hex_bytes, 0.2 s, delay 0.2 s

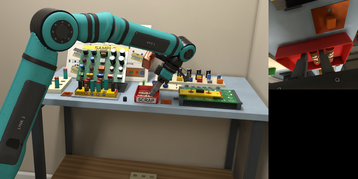R 94 436 1278, -50 87 6, -12 0 -99, 26. Camera 1312, 1 32 95, 100 -3 0

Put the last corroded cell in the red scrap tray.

61F8327C280091D800C36
